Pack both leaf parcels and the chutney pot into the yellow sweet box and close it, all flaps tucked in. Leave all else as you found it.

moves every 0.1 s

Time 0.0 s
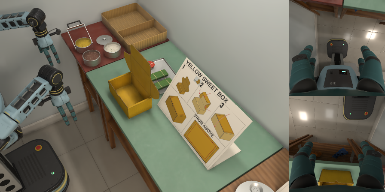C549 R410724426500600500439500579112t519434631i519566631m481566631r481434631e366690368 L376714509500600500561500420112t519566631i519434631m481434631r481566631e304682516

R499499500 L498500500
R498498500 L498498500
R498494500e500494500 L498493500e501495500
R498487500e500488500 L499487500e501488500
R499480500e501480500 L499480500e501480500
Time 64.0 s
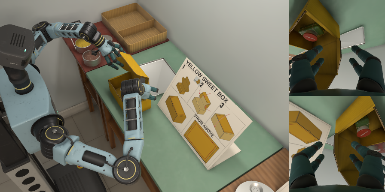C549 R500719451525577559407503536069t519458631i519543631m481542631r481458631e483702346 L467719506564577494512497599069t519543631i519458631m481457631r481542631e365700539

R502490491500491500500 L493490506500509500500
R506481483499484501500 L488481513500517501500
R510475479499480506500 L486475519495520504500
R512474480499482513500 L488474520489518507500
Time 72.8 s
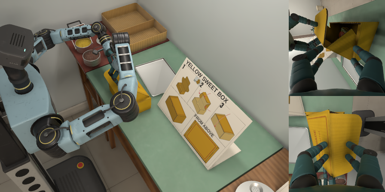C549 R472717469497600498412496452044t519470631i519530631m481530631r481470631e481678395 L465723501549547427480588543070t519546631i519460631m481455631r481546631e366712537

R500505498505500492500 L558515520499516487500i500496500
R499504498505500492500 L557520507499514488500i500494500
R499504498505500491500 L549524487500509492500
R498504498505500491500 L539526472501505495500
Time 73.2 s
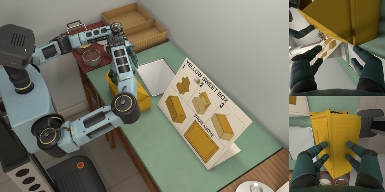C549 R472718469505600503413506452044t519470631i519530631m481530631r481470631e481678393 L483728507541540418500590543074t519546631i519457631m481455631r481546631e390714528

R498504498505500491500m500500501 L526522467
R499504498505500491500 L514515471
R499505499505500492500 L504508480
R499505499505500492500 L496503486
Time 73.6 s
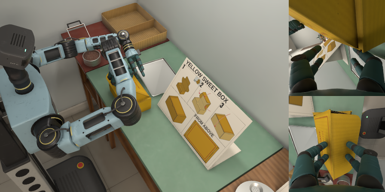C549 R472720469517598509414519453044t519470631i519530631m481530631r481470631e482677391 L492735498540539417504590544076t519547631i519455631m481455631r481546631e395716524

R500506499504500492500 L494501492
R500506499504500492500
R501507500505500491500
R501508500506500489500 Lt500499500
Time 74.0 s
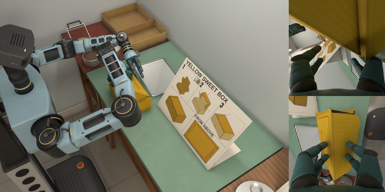C549 R472721469524596513416527454044t519470631i519530631m481530631r481470631e482677389 L490735496540539417504590544076t519547631i519455631m481455631r481546631e393717525

R502509500507500487500
R501510500508500485500i500499500
R501511500508500485500
R500511499507500487500
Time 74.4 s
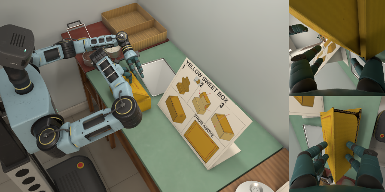C549 R473724470539589521422545457045t519470631i519530631m481530631r481470631e483676388 L490735496540539417504590544075t519546631i519455631m481455631r481546631e393717525

R499512498506500490500
R498512498m500499500
R497512497501500499500
R497511497499500503500m500499499
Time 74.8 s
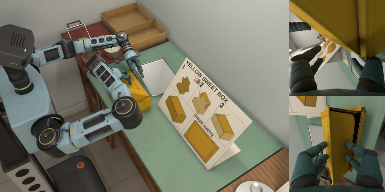C549 R472728469546585526425553459044t519470631i519530631m481530631r481470631e483677388 L490735496540539417504590544075t519546631i519455631m481455631r481546631e393717525

R497510497497500505500
R497509498497500506500r500501501
R498507498
R499505499498500503500
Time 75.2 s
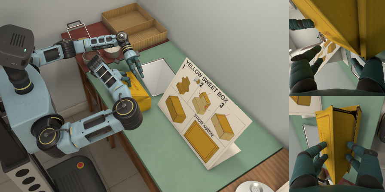C549 R471730469542588523423548458047t519469631i519532631m481532631r481468631e483679388 L490735496540539417504590544075t519546631i519455631m481455631r481546631e393717525

R500503499t500502500i500497500
Ri500496500m500497500r500503500
Ri500496499
Ri500495499 Lt500499501
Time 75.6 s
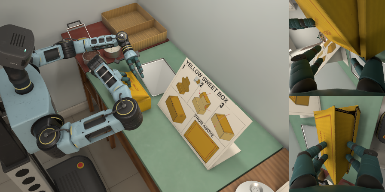C549 R471731469541588522423547457047t519469631i519532631m481531631r481469631e483679388 L490735496540539417504590544075t519546631i519455631m481455631r481546631e393717525

R500501499499500502500t500503500m500497500
R500500499495500510500m500496500r500504499
R501500500490500519500
R501501500484500529500 Lt500499500
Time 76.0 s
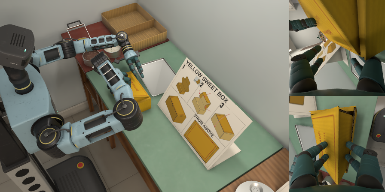C549 R471731469530594516418535455042t519471631i519529631m481529631r481470631e483680389 L490735496540539417504590544075t518546632i519455631m481455631r481546631e393717525

R500503499481500535500
R499508499481500535500i500499500m500499500r500502500 L501499501
R497513498484500531500i500502500m500502500 L501497505
R497516498490499522500 L498493515t501499499
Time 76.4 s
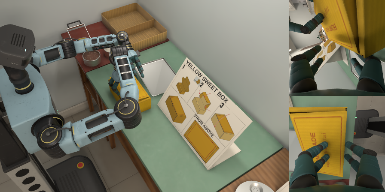C549 R470733468495600497412494452041t519471631i519528631m481528631r481472631e483685394 L491735497540539417504590544075t518545632i519455631m481455631r481546631e394717525

R496515497t500499499r500500501 L493488525t500500499
R496512498498500506500r500498500 L486480534
R497508498 L479474538t500501500
Rr500498500 L474468537
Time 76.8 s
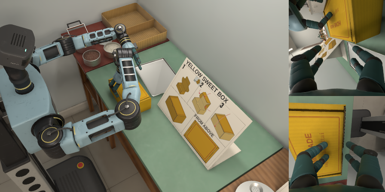C549 R469737468488599494413487452043t519471630i519529631m481530631r481471631e483688395 L487730506540539417504590544075t518545631i519455631m481455631r481546631e393713527

Rt500499501 L470463533
L467458526
L466456519500500500500
Rr500498501 L467458513
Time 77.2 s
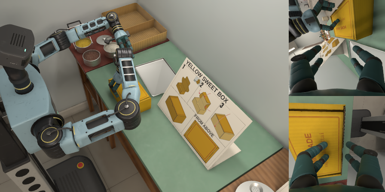C549 R469737468489599494413487452043t519470631i519529631m481530631r481471631e483688395 L476716517541539418503590544075t519546631i519455631m481455631r481546631e385709532

L471463508
L480474504
R500503499t500500501 L489486501
hold
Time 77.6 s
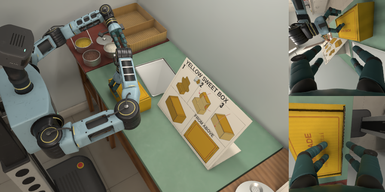C549 R469737468489599494413487452043t519470631i519529631m481530631r481471631e483688395 L470708519541539418503590544075t519546631i519455631m481455631r481546631e380706535

hold
hold
Rt500499501
Rr500497501
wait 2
Rt500498500 L501500499
Rr500497500
hold
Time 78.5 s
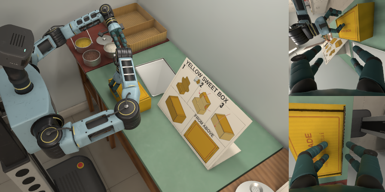C549 R469737468489599494413487452043t519470631i519529631m481530631r481470631e483688395 L470708519540539417503590544075t519546631i519455631m481455631r481546631e380706535

hold
R499491496
R499478492500500500500
R499463483501500498500r500499500
R499453472502500495500t500501500r500501500
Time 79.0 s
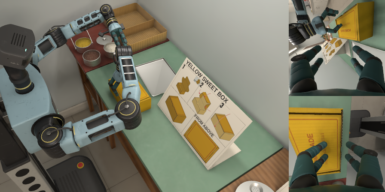C549 R469732466489599494413488452045t519469631i519529631m481530631r481468631e483686393 L470708519540539417503590544075t519546631i519455631m481455631r481546631e380706535

R498448464504499494500r500502500
R499448459504500493500
R499454461503500493500e500470464
R499462467502500494500e497470469
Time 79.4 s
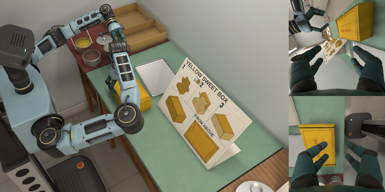C549 R469716455497600499412497452044t519470631i519530631m481530631r481470631e485678382 L470708519540539417503590544075t519546631i519455631m481455631r481546631e380706535

R499474478
hold
R499494494500500500500
hold
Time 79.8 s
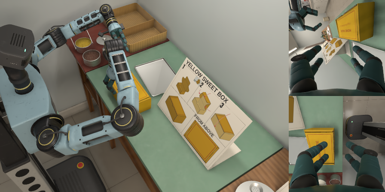C549 R469709449500600500412500452044t519470631i519530631m481530631r481470631e484672376 L470708519540539417503590544075t519546631i519455631m481455631r481546631e380706535

hold
L499499498
hold
hold
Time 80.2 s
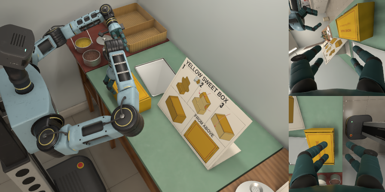C549 R469709449500600500412500452044t519470631i519530631m481530631r481470631e484672376 L470708519540539417503590544075t519546631i519455631m481455631r481546631e380706535

hold
hold
hold
hold
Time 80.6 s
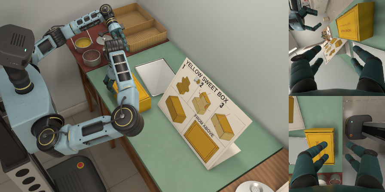C549 R469709449500600500412500452044t519470631i519530631m481530631r481470631e484672376 L470708519540539417503590544075t519546631i519455631m481455631r481546631e380706535

done
